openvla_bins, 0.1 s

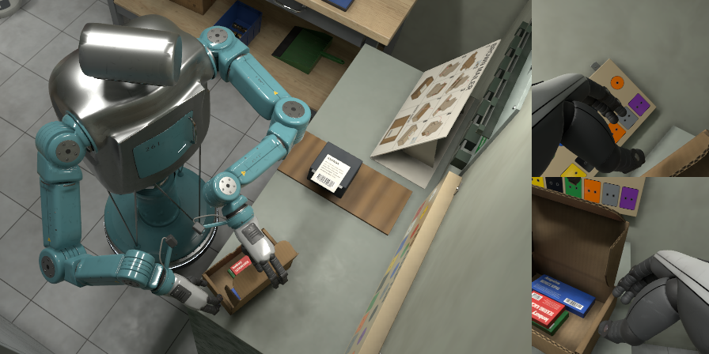R -139 285 1273, 34 13 93, 68 64 -34, 36, tips 15 21 124, 21 72 125, 4 73 125. L 5 221 1156, 26 75 60, -60 -37 72, 50, tips 15 -14 124, 21 -79 125, 4 -79 125. Base. Camera 2209, 8 -47 -88

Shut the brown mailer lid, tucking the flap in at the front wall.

130 127 131 138 133 137 96 128 128 128 128 128 128 128 128 128 128 128 128 128 128 128 132 128 128 128 128 128 128 128 128 128 128 128 128
